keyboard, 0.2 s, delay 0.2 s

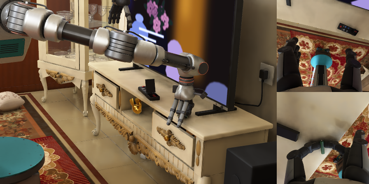R 203 655 1775, 0 100 0, -55 0 -84, 5, tips 0 -14 128, 23 91 139, 0 9 130, -23 91 139. L -74 339 2244, 0 100 0, 56 0 -83, 126, tips 0 76 145, 23 -74 147, 0 -74 147, -23 -74 147. Base. Camera 654, 1 29 96, 100 -2 0

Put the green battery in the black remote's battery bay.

R> r9 x5
